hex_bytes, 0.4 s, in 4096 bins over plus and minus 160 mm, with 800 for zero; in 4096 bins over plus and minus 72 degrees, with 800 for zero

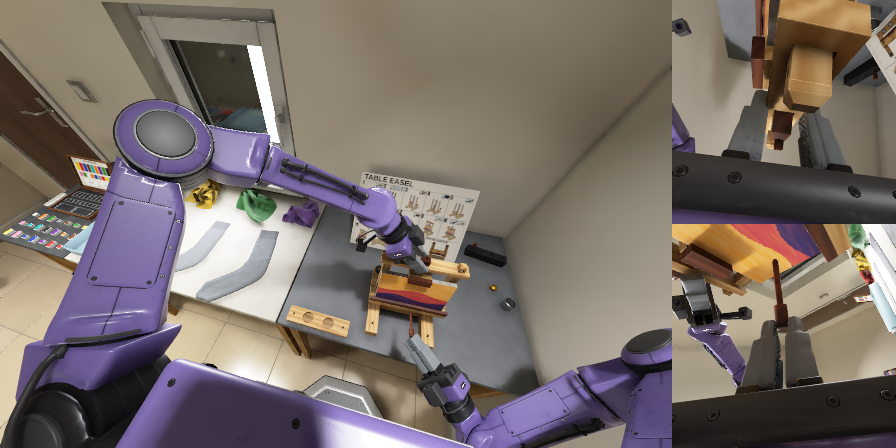R 187 595 130, -52 -17 84, -43 90 -9, 10. L 209 481 287, 64 76 -14, 22 -1 97, 31. Base. Camera 788, 0 76 65, 100 0 0

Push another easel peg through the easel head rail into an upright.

63A566C078DB7A97B8FFA800800800800800800FFF800800800
